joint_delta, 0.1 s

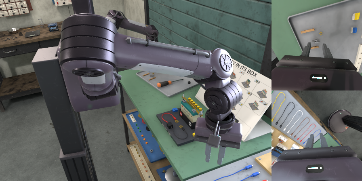R joints 5 131 -14 121 -61 31 62, 355 -429 295, 0 0 -100, -87 50 1, 21. L joints 91 72 -124 61 -61 16 -4, 419 613 61, 0 0 -100, 100 6 0, 41. Torso joints 840. Base. Camera 102 -843 814, 11 84 -52, 98 -17 -8

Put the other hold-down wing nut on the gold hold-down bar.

R500500500500500500500500 L483496501497515503505500 B500500500
